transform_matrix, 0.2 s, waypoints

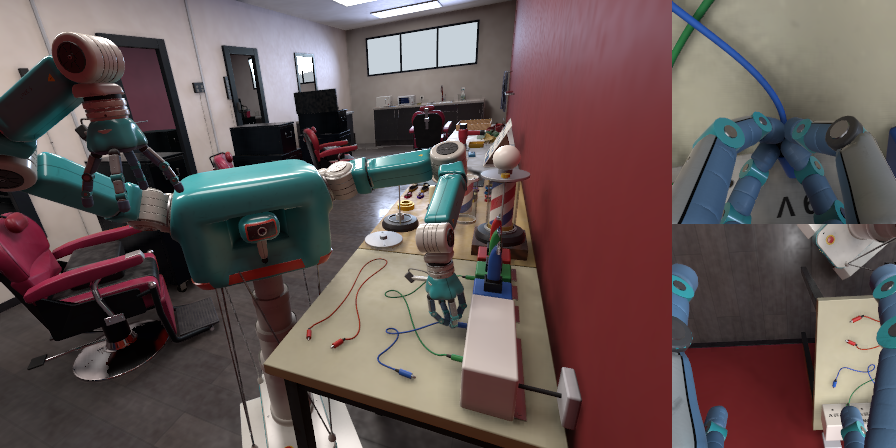R 364 -206 439, 0 0 -100, 0 100 0, 126, tips 0 -73 123, 72 0 123, 0 72 123, -72 0 123. L 453 387 36, 16 11 -98, -97 22 -13, 8, tips 0 8 122, 8 0 121, 0 -13 123, -7 0 120. Base. Camera 1017 -28 574, -90 25 -37, 30 95 -9
right matrix: -1.000 -0.001 -0.003 0.364 -0.001 1.000 -0.001 -0.206 0.003 -0.001 -1.000 0.439; gripper: 0.126; thumb: 0.000 -0.073 0.123; index: 0.072 0.000 0.123; middle: 0.000 0.072 0.123; ring: -0.072 0.000 0.123
left matrix: -0.206 -0.966 0.155 0.453 -0.969 0.223 0.106 0.387 -0.137 -0.129 -0.982 0.036; gripper: 0.008; thumb: 0.000 0.008 0.122; index: 0.008 0.000 0.121; middle: 0.000 -0.013 0.123; ring: -0.007 0.000 0.120
base: 0.000 0.000 0.000

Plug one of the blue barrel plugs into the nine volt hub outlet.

right matrix: -1.000 -0.001 -0.004 0.365 -0.001 1.000 -0.002 -0.205 0.004 -0.002 -1.000 0.439
left matrix: -0.194 -0.966 0.170 0.460 -0.969 0.216 0.122 0.398 -0.155 -0.141 -0.978 0.037; gripper: 0.000; thumb: 0.000 0.000 0.117; index: -0.003 0.000 0.115; middle: 0.000 0.002 0.115; ring: 0.002 0.000 0.115
